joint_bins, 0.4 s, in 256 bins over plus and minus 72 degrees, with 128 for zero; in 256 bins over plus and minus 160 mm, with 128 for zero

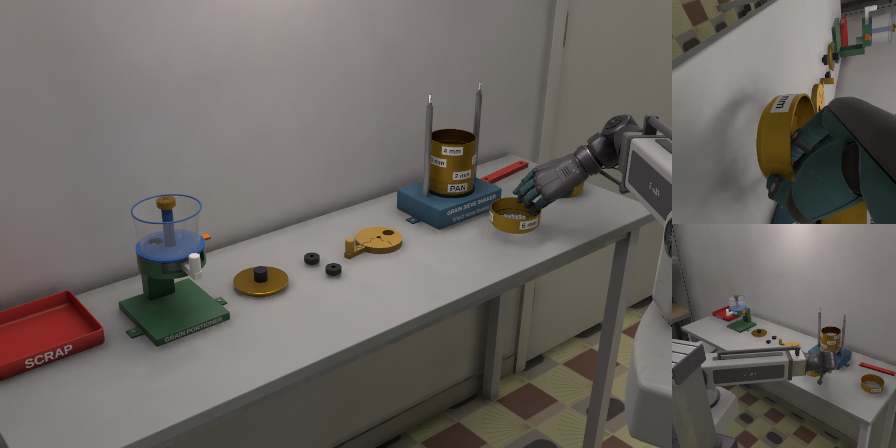R joints 60 86 37 50 -84 -143, 456 -393 48, 55 -27 -79, 42 91 -1, 0, tips 17 43 120, 21 55 121, 4 56 121, -12 68 119, -28 76 107. Torso joints 503. Camera -3 1144 765, 47 -77 -44, -85 -52 0

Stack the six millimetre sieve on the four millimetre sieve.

128 129 128 128 127 129 0 128 128 128 128 128 128 128 128 128 128 128 128 128 128 128 128
